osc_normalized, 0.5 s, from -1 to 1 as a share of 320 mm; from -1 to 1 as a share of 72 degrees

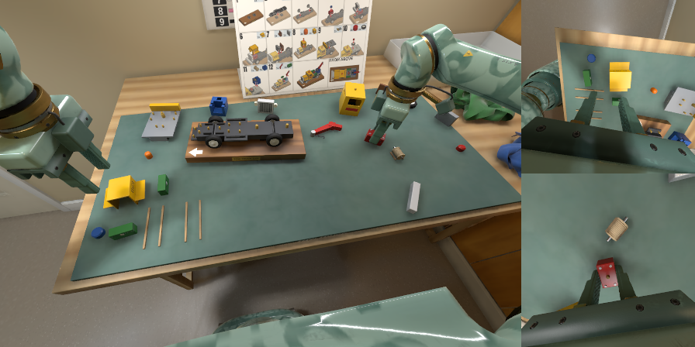R 516 -388 31, 0 0 -100, -80 61 0, 27. L 417 231 137, 1 -1 -100, 99 -13 1, 40. Base. Head -10 55. Camera 165 -13 436, 57 -10 -82, -17 -98 0

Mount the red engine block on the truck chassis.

[0.000, 0.000, 0.000, 0.000, 0.000, 0.000, 1.00, -0.131, 0.158, -0.037, 0.003, -0.003, 0.000, 0.28, 0.000, 0.000, 0.000, 0.000, 0.000]
